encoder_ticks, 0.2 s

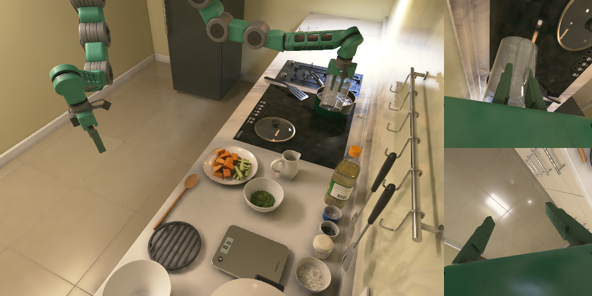R joints -3 21 8 91 112 164 172, 519 -183 231, 3 10 -99, 87 49 7, 104. L joints 66 30 42 28 133 124 -141, 243 813 225, -6 4 -100, -52 -85 0, 21. Torso joints 593. Base. Camera 1364 188 921, -74 7 -67, 9 100 1
2011,2286,2139,3085,3324,3912,4010,104,2796,2389,2531,2363,3561,3455,447,21,593,0,0,2048

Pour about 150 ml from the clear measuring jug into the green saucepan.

2011,2286,2138,3085,3325,3912,4011,104,2744,2360,2543,2374,3464,3432,490,0,593,0,0,2048
